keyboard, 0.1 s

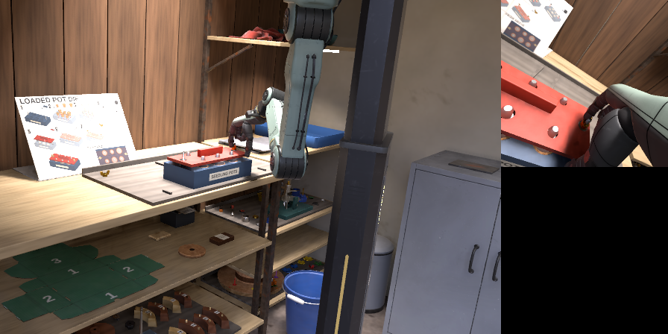R -9 413 1850, -8 99 11, -62 -14 77, 54, tips 20 5 149, 22 104 151, 8 52 89, -13 48 79. Base. Camera 528, 2 25 97, 100 -8 0

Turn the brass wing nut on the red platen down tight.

> d10 s3 z2 index -1 1 -1
